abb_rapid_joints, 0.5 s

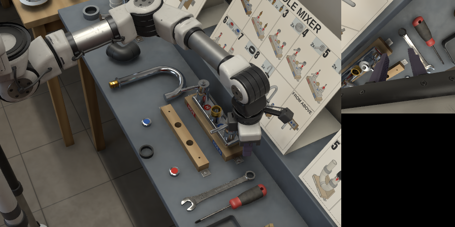R joints -6 98 84 88 88 96 122, 695 -349 140, 10 1 -99, -43 -90 -5, 40. Torso joints 607. Base. Camera 214 -896 1108, 29 57 -77, 90 -45 0
MoveAbsJ [-5.6,97.7,83.9,88.5,88.4,96.0,122.3], vmax, fine, tool0;
g_MoveTo 40.3;
Set_torso [606.7];
Set_base [0.0,0.0,0.0];

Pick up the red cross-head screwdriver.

MoveAbsJ [4.6,94.8,90.6,83.7,97.0,90.0,92.6], vmax, fine, tool0;
